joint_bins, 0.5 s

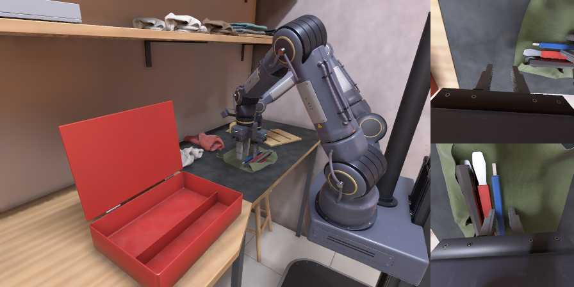R joints -12 43 11 99 -34 52 -41, 462 -71 22, 0 0 -100, 100 -8 0, 23. L joints -17 31 7 103 -27 57 35, 430 84 87, 0 0 -100, -9 -100 0, 34. Torso joints 440. Base. Camera 57 845 471, 51 -77 -38, -83 -56 2

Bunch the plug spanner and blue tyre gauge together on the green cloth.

129 132 127 126 127 126 128 54 128 128 128 128 128 128 128 79 128 128 128 128
